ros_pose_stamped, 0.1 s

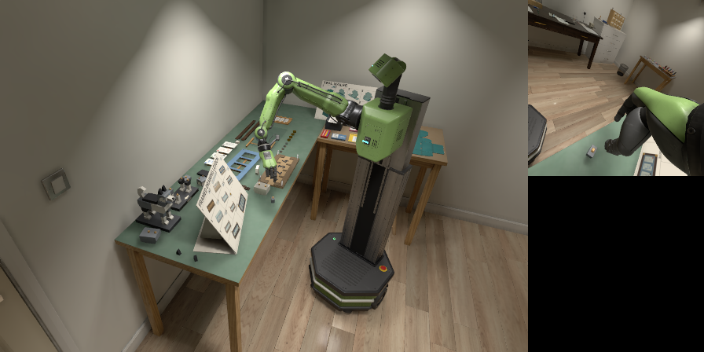R 444 -317 160, -6 11 -99, 54 84 6, 24, tips 15 20 124, 15 74 125, 6 43 74, -10 40 66. Base. Camera 1430 551 1072, -60 -56 -57, -70 72 2
pose: {position: {x: 0.4442, y: -0.3173, z: 0.1599}, orientation: {x: -0.281, y: -0.958, z: -0.046, w: 0.047}}
gripper: {position: 0.0237}
thumb: {thumb_x: 0.0148, thumb_y: 0.0199, thumb_z: 0.1242}
index: {index_x: 0.0153, index_y: 0.0738, index_z: 0.1251}
middle: {middle_x: 0.0062, middle_y: 0.0434, middle_z: 0.0738}
ring: {ring_x: -0.0100, ring_y: 0.0402, ring_z: 0.0657}
base: {forward: 0.0000, left: 0.0000, turn_left: 0.000}

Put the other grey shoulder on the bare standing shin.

pose: {position: {x: 0.4451, y: -0.3163, z: 0.1362}, orientation: {x: -0.279, y: -0.958, z: -0.049, w: 0.049}}
gripper: {position: 0.0242}
thumb: {thumb_x: 0.0149, thumb_y: 0.0193, thumb_z: 0.1242}
index: {index_x: 0.0145, index_y: 0.0743, index_z: 0.1251}
ring: {ring_x: -0.0100, ring_y: 0.0403, ring_z: 0.0650}
base: {forward: 0.0002, left: 0.0000, turn_left: 0.000}
